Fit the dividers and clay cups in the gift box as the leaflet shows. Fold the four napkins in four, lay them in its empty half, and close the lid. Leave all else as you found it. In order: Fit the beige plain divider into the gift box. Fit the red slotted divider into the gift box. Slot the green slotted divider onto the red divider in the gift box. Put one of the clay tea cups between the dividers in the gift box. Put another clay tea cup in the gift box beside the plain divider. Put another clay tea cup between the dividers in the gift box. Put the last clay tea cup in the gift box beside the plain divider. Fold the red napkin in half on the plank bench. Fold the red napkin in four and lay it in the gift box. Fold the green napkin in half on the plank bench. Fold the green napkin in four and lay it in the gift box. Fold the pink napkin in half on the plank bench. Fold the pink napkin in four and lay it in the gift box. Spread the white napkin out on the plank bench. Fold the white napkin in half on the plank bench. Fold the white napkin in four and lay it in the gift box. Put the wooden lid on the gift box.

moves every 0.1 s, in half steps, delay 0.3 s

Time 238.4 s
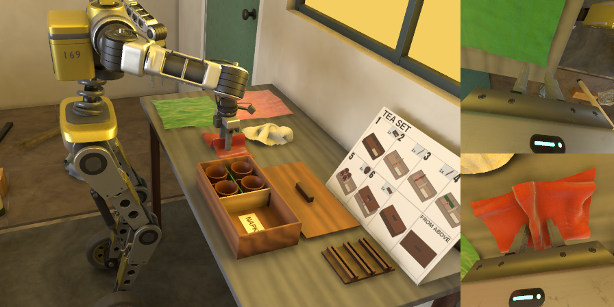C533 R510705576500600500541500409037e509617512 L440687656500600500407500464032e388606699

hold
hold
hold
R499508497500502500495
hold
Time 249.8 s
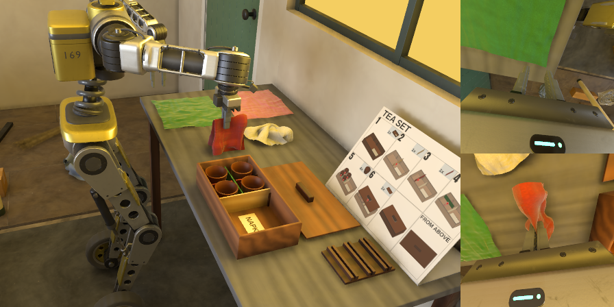C533 R509683572500600500541500409003e509604504 L440687656500600500407500464032e388607699

R496486480
R498492489498502499500
R500498494
R501500498
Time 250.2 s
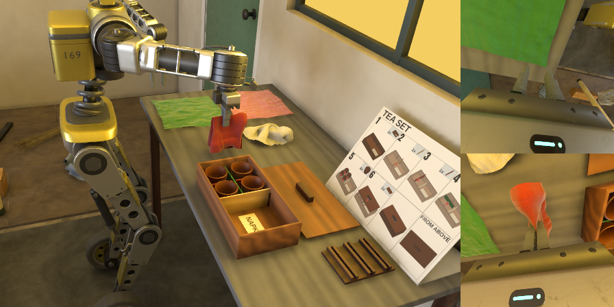C533 R509678565500600500538500407003e507601496 L440687656500600500407500464032e388607699

hold
R500500500
hold
hold
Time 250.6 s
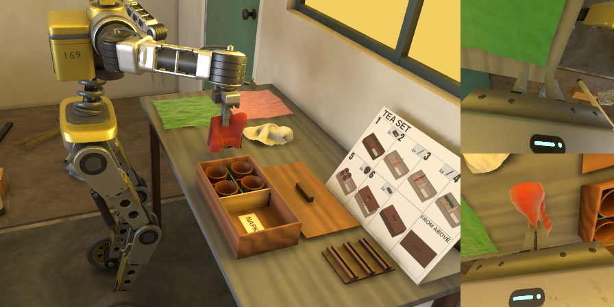C533 R508677564500600499537499407003e506601495 L440687656500600500407500464032e388607699

hold
hold
hold
R499494491
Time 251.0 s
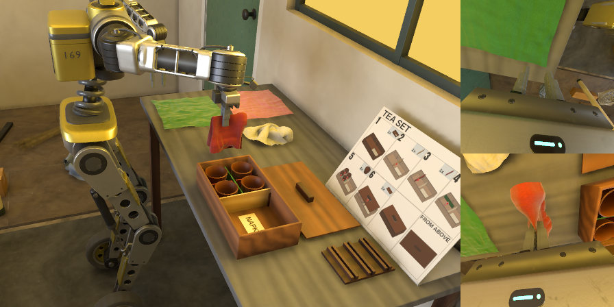C533 R508677564500600499537499407003e506601495 L440687656500600500407500464032e388607699

R500486481
R499474466
R499464453502500501500
R500456439
R501454429
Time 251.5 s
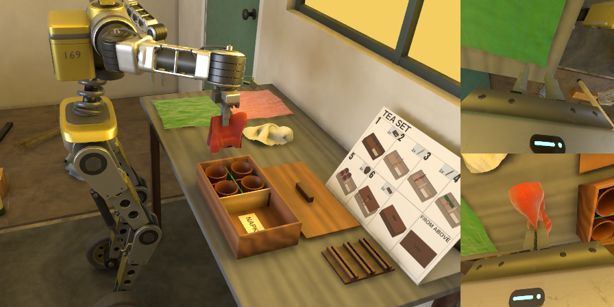C533 R508675561500600499537499407003e504599490 L440687656500600500407500464032e388607699

R506460422
R510470417
R516482412
R519492409
